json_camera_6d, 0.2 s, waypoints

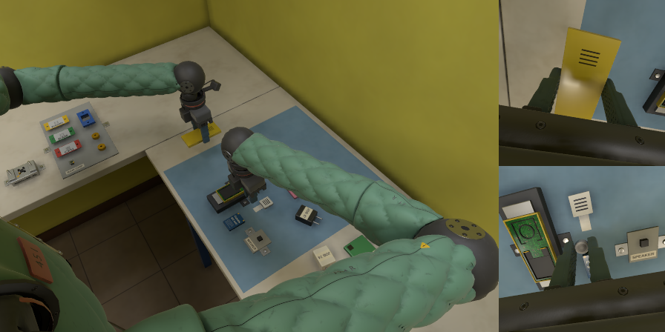R 4 81 1055, 13 62 78, 54 61 -58, 16. L -149 -102 1185, 6 65 76, 54 62 -57, 52. Camera 922, -6 -65 -76
{"right": {"position": [0.004, 0.081, 1.055], "rotation": [0.831, -0.493, 0.258, 0.542, 0.612, -0.576], "gripper": 0.016}, "left": {"position": [-0.149, -0.102, 1.185], "rotation": [0.839, -0.446, 0.311, 0.540, 0.616, -0.573], "gripper": 0.052}}

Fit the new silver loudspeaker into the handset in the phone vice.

{"right": {"position": [-0.011, 0.033, 1.109], "rotation": [0.826, -0.518, 0.224, 0.542, 0.619, -0.568], "gripper": 0.013}, "left": {"position": [-0.148, -0.102, 1.184], "rotation": [0.839, -0.449, 0.309, 0.541, 0.618, -0.570], "gripper": 0.042}}
